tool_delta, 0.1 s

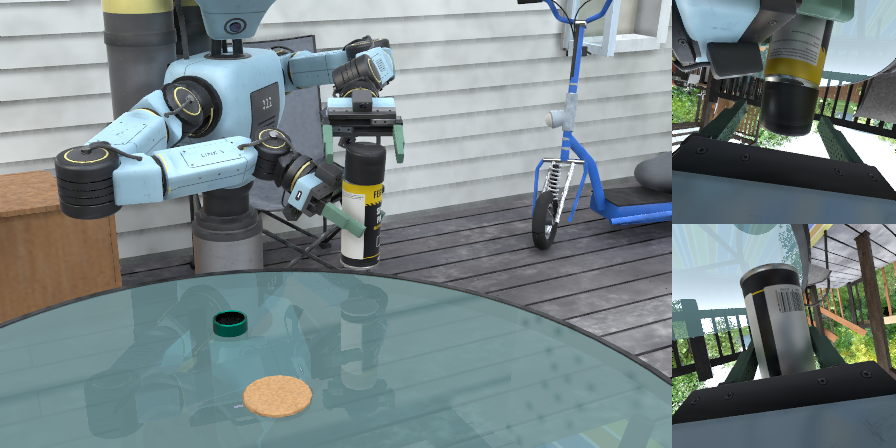R 53 457 1198, 80 43 -42, 47 1 88, 66. L 47 341 1194, 4 40 -92, 100 0 5, 100. Camera 1276, 0 36 93, 100 0 0

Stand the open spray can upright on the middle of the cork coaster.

R500500499500500500490 L511500504501500500500
